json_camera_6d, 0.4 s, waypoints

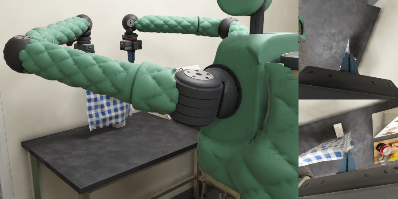R -93 -187 1652, 1 97 25, 76 -17 63, 2. L -299 -139 1480, 1 97 26, -65 -19 73, 2. Base. Camera 583, -1 -97 -25
{"right": {"position": [-0.093, -0.187, 1.652], "rotation": [-0.655, -0.187, 0.732, 0.756, -0.170, 0.633], "gripper": 0.002}, "left": {"position": [-0.299, -0.139, 1.480], "rotation": [-0.758, 0.178, -0.628, -0.653, -0.186, 0.735], "gripper": 0.002}, "base": [0.000, 0.000, 0.000]}

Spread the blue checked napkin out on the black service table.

{"right": {"position": [-0.071, -0.122, 1.644], "rotation": [-0.656, -0.187, 0.731, 0.755, -0.169, 0.634], "gripper": 0.000}, "left": {"position": [-0.277, -0.075, 1.471], "rotation": [-0.753, 0.170, -0.636, -0.658, -0.188, 0.729], "gripper": 0.005}, "base": [0.000, 0.000, 0.000]}
